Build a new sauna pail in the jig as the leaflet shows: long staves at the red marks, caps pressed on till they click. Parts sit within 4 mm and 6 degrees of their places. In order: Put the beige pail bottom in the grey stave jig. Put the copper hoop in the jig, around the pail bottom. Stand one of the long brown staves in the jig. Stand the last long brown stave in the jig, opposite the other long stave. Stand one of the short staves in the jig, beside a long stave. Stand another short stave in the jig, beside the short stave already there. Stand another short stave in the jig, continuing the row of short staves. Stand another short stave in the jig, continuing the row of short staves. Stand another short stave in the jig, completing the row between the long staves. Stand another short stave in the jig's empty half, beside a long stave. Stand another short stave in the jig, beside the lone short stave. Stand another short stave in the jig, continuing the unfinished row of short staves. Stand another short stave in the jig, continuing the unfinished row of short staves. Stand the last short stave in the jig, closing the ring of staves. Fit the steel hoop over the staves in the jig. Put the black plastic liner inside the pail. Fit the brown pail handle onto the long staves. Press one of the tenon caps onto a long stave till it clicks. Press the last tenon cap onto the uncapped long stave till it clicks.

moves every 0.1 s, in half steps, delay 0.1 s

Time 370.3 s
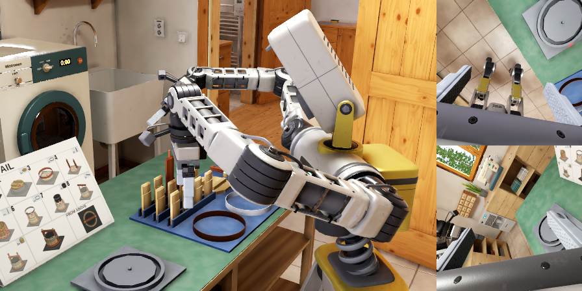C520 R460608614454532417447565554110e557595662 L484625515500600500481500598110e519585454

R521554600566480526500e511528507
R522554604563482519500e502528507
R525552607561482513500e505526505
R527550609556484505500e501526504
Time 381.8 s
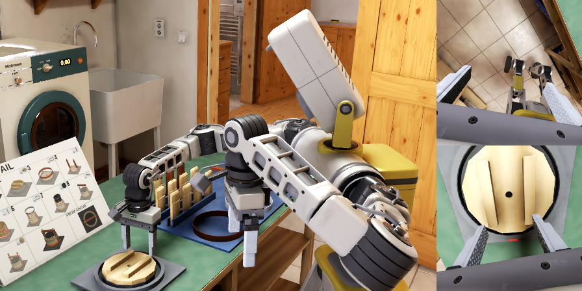C520 R453689563499600500406499535068e494630622 L513625462500600500481500598110e558598413

R576502601500444498500
R576502601500446498488
R576502601500446498500
R573504598500446498490
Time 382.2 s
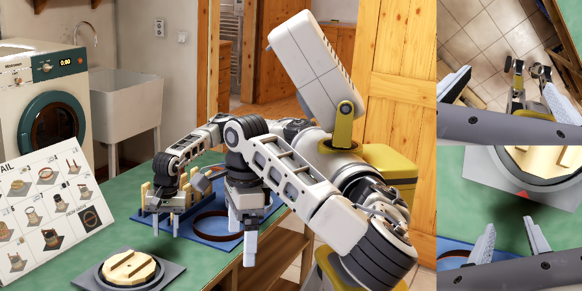C520 R467689582499600500400499501043e509627644 L513625462500600500481500598110e558598413

R570504593500448498500
R559502578500458498495
R544500556500470498500
R525500533500482498500
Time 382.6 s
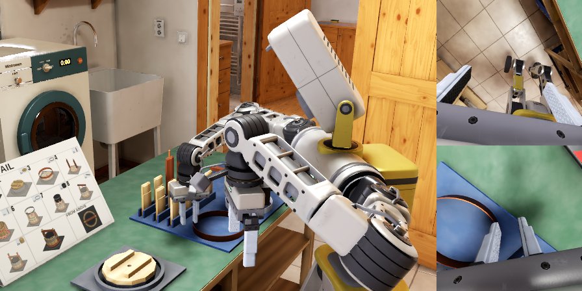C520 R484690604499600500408499460028e530622658 L514625462500600500481500598110e558598413

R509500513500492500500
hold
R500500500
hold
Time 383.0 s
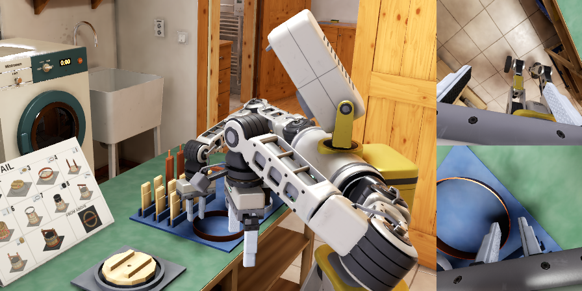C520 R487690608500600500412499452028e535620661 L513625462500600500481500598110e558598413

R500512500
R500530502
R501544502502500499500
R501546502
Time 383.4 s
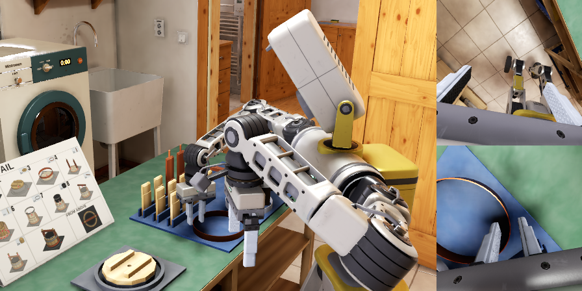C520 R487693608500600500412500452028e534621660 L514625462500600500481500598110e558598413

R500536500
R500516500
R500504500500500500472
hold
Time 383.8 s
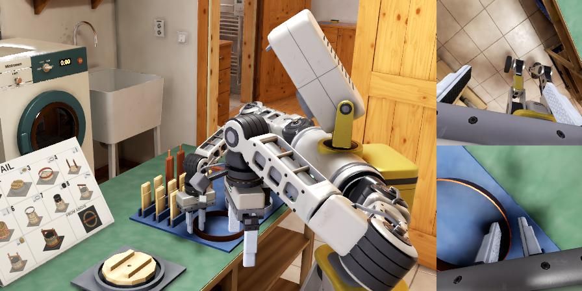C520 R487700609500600501412501452027e532623660 L513625462500600500481500598110e558598413

hold
hold
R500488500
R500470500
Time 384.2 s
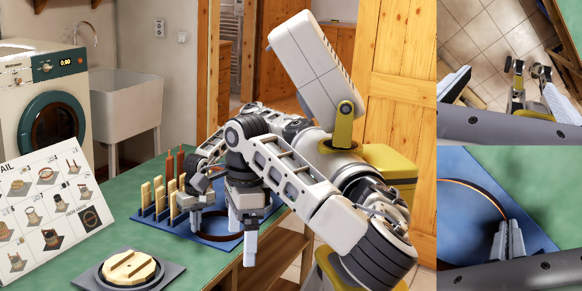C520 R487700609500600501412501452002e532623660 L513625462500600500481500598110e558598413

R490456491500514500500
R471454476500542500500
R452464460500566500500e448504477
R442476451500584500500e432506465
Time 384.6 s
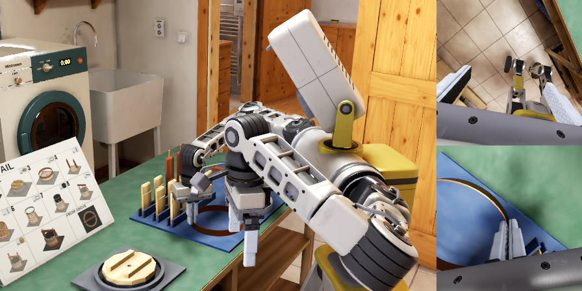C520 R483691605500600500404500472002e531622659 L514625462500600500481500598110e558598413

R435482445500592500500
R435484445500594500500
R435484445502596500500
R433484445502596500500
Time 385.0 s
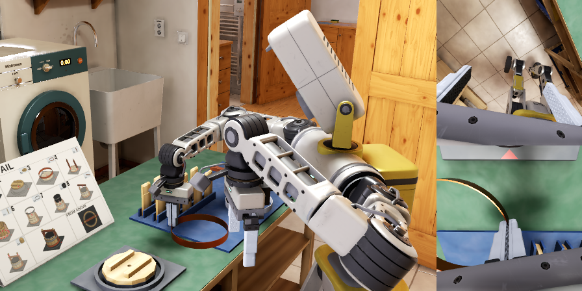C520 R469687594501600500408500539002e516624650 L513625462500600500481500598110e558598413

R434484443500596502500
R436484443500594502500
R437484446500592502500
R439486448500590500500e455496438
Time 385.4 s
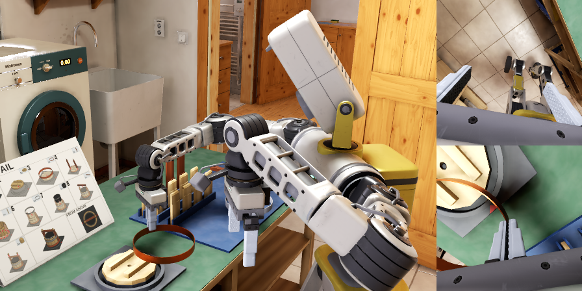C520 R455684581500600501457499590002e503626638 L513625462500600500481500598110e558598413

R450500459500572500500
R469520474500544502500
R488528489500520502500
R497514497
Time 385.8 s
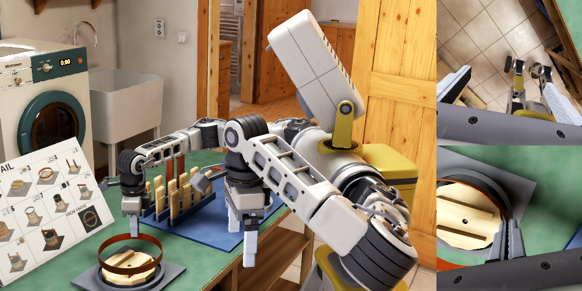C520 R446686574500600501501499600002e495627626 L513625462500600500481500598110e558598413

R498502500498502500500
hold
hold
R502512500496500499500
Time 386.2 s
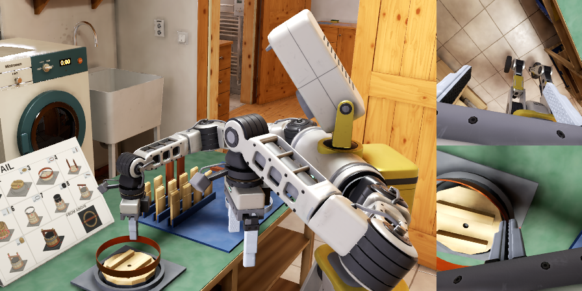C520 R445687574500600501503499600002e495628625 L513625462500600500481500598110e558598413

R502526500494500501500
R500534500
R500532500498500500500
R500526498
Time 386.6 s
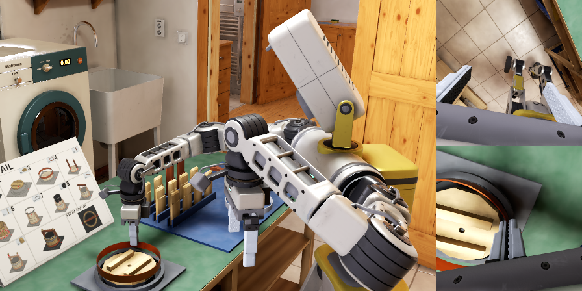C520 R446692574500600498503502600002e496630626 L513625462500600500481500598110e558598413

R500518500
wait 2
R500500500
hold
R500500500500500500514
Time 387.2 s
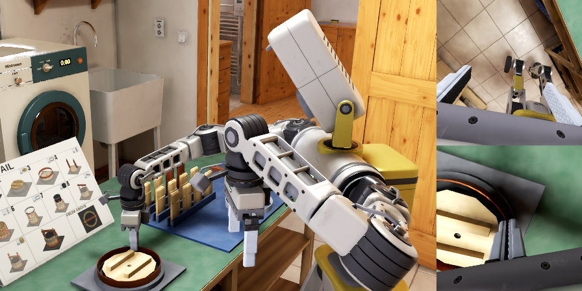C520 R446696574501600498503502600002e496632625 L513625462500600500481500598110e558598413

hold
hold
hold
R500498500
R501480504500498500500
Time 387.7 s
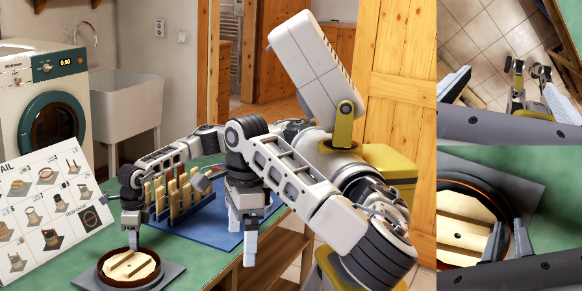C520 R446696574501600498503502600016e496632625 L513625462500600500481500598110e558598413

R502458517500494500500
R510446554500484500503
R517446591500472500505
R520446614500464500500
